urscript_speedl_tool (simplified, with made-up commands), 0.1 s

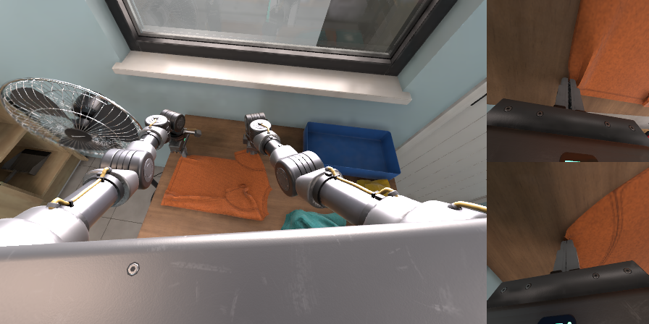R 44 785 485, 0 100 0, -15 0 -99, 0. L -275 786 473, -2 99 -12, -15 -12 -98, 2. Base. Camera 800, 0 88 48, 100 0 0

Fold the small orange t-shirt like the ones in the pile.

right: speedl(in_tool([0.001, 0.012, 0.005, 0.00, 0.00, 0.00]), a=5)
right: rq_move(255)
left: speedl(in_tool([0.000, 0.007, 0.002, -0.03, 0.00, 0.00]), a=5)
left: rq_move(244)
set_base([0.000, 0.000, 0.00])
